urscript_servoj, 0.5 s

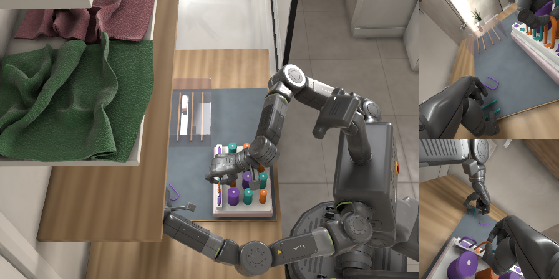R joints 140 -5 -87 82 -106 85 -98, 539 167 959, 16 5 -99, 98 14 16, 0, tips 18 37 106, 19 53 108, 6 44 63, -10 43 56, -22 42 51. L joints 119 35 -77 45 115 -89 -51, 686 261 882, -7 -3 -100, -39 92 0, 23, tips 17 -21 107, 17 -73 108, 6 -43 74, -10 -40 66, -22 -39 59. Torso joints 85. Base. Camera 345 879 2328, 16 -53 -83, -97 -24 -3
servoj([2.4480, -0.0866, -1.5120, 1.4352, -1.8421, 1.4874, -1.7186]) # right
rq_move(255) # right
set_thumb([0.018, 0.037, 0.106]) # right
set_index([0.019, 0.053, 0.108]) # right
set_middle([0.006, 0.044, 0.063]) # right
set_ring([-0.010, 0.043, 0.056]) # right
set_little([-0.022, 0.042, 0.051]) # right
servoj([2.0760, 0.6102, -1.3477, 0.7829, 2.0061, -1.5554, -0.8897]) # left
rq_move(195) # left
set_thumb([0.017, -0.021, 0.107]) # left
set_index([0.017, -0.073, 0.108]) # left
set_middle([0.006, -0.043, 0.074]) # left
set_ring([-0.010, -0.040, 0.066]) # left
set_little([-0.022, -0.039, 0.059]) # left
set_torso([0.085])
set_base([0.000, 0.000, 0.0000])

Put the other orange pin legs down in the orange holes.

servoj([2.4338, -0.0841, -1.5257, 1.4538, -1.8555, 1.4792, -1.7010]) # right
set_thumb([0.019, 0.042, 0.104]) # right
set_index([0.020, 0.050, 0.106]) # right
set_middle([0.006, 0.045, 0.064]) # right
servoj([2.0691, 0.6178, -1.3472, 0.7969, 2.0056, -1.5485, -0.8864]) # left
rq_move(194) # left
set_thumb([0.017, -0.021, 0.106]) # left
set_little([-0.021, -0.039, 0.059]) # left
set_base([0.000, 0.000, -0.0001])
